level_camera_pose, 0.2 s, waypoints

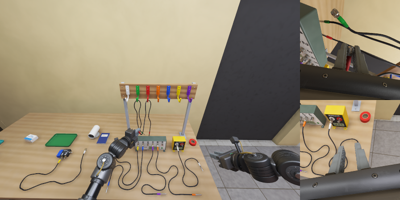R 346 558 352, -23 71 67, 94 0 33, 22. L -81 588 545, 44 27 86, 5 -96 28, 14. Base. Head 0 31. Camera 787, 0 52 85, 100 0 0
R587639338477571567594500533022 L480647386544527586505404528014 B500500500 E500500

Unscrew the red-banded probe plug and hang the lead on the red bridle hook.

R587640338477571567594500533022 L484654395545531584500406534000 E499501
